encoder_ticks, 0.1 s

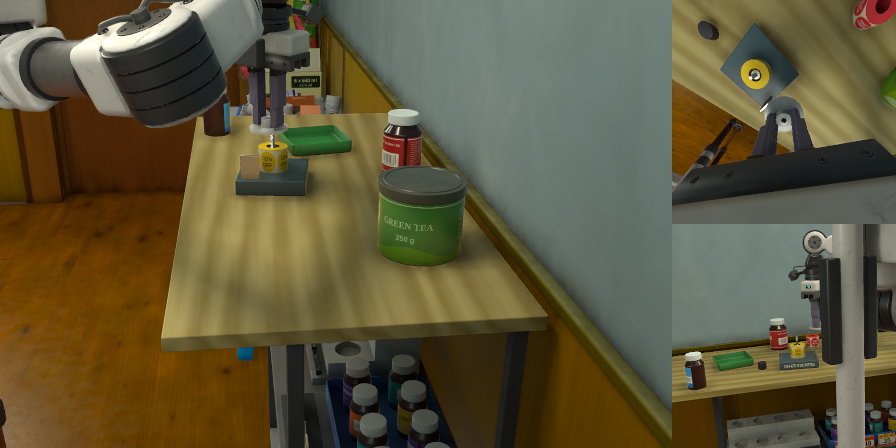R joints 66 95 -69 131 108 -102 -153, 581 -2 124, 0 1 -100, 65 -76 0, 19. Torso joints 467. Base. Camera 348 -1009 394, 29 87 -39, 95 -31 1
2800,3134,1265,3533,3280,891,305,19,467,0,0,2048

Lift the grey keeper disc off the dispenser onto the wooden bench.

2876,3092,1224,3575,3229,896,307,9,467,0,0,2048
